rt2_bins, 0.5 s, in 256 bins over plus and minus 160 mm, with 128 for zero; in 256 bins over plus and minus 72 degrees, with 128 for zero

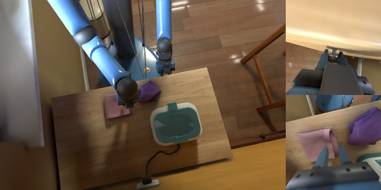R 485 -39 233, 1 -5 -100, 0 100 -5, 34. L 363 187 55, 54 0 -84, 0 -100 0, 34. Base. Camera 678 -6 1151, -23 4 -97, 20 98 0

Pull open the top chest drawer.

0 139 106 163 133 121 128 125 128 128 128 128 128 128 254 128 128 128
